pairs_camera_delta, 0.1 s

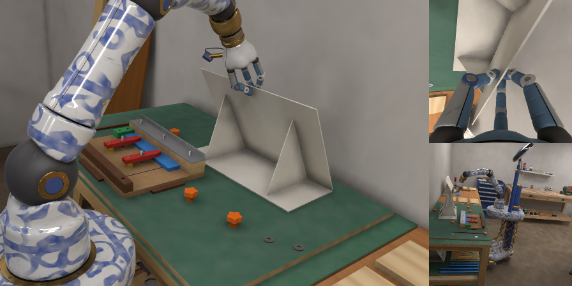R 100 -144 1174, 35 71 61, 74 -61 29, 0, tips 0 -9 146, 6 4 145, -5 5 146. Base. Camera 593, 8 -92 -39

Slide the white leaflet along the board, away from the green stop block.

position x=+16 y=+10 z=-22 rotation rx=-0.2 ry=+0.1 rz=+0.1 grip=+19 thumb thumb_x=+0 thumb_y=+21 thumb_z=-13 index index_x=-23 index_y=-14 index_z=-19 middle middle_x=+23 middle_y=-15 middle_z=-20 | base forward=+0 left=+0 turn_left=+0.0
